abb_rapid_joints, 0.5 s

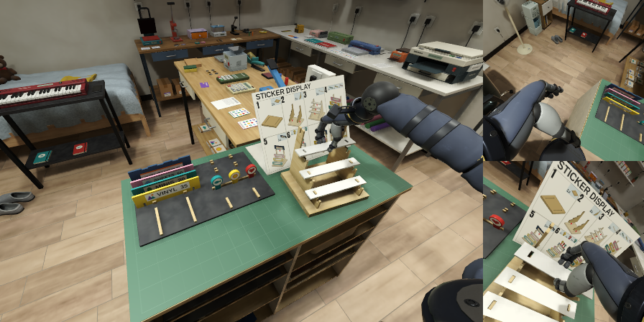R joints 51 75 -41 94 71 -67 17, 556 -471 160, -3 0 -100, 100 -3 -3, 29, tips 16 24 124, 24 68 125, 6 69 125, -10 43 56, -22 42 51. L joints 72 93 -29 131 100 -95 108, 376 333 361, 24 -58 -78, -59 -72 36, 96, tips 15 12 123, 21 -106 124, 4 -106 125, -13 -107 122, -28 -104 102. Torso joints 703. Base. Head -20 41. Camera 130 -29 573, 71 -25 -66, -34 -94 0
T_ROB_R: MoveAbsJ [50.8,74.7,-41.2,94.3,71.0,-67.3,16.9], vmax, fine, tool0;
T_ROB_R: g_MoveTo 29.1;
T_ROB_R: Set_thumb [15.7,24.4,124.1];
T_ROB_R: Set_index [24.2,68.3,125.3];
T_ROB_R: Set_middle [6.5,68.7,125.0];
T_ROB_R: Set_ring [-9.9,43.0,56.1];
T_ROB_R: Set_little [-21.9,41.7,51.1];
T_ROB_L: MoveAbsJ [72.4,93.4,-28.6,130.5,100.3,-95.2,107.7], vmax, fine, tool0;
T_ROB_L: g_MoveTo 96.0;
T_ROB_L: Set_thumb [15.0,12.0,123.1];
T_ROB_L: Set_index [21.1,-105.7,124.2];
T_ROB_L: Set_middle [4.0,-106.2,125.3];
T_ROB_L: Set_ring [-12.6,-106.9,121.5];
T_ROB_L: Set_little [-28.2,-104.4,102.2];
Set_torso [703.3];
Set_base [0.0,0.0,0.0];
Set_head [-19.8,41.3];

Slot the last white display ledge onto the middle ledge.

T_ROB_R: MoveAbsJ [50.5,73.9,-41.5,93.6,70.2,-66.8,17.0], vmax, fine, tool0;
T_ROB_R: g_MoveTo 14.7;
T_ROB_R: Set_thumb [17.1,38.4,121.0];
T_ROB_R: Set_index [22.8,61.9,123.7];
T_ROB_R: Set_middle [6.4,62.7,122.4];
T_ROB_R: Set_ring [-10.0,43.2,56.1];
T_ROB_R: Set_little [-21.6,41.8,51.0];
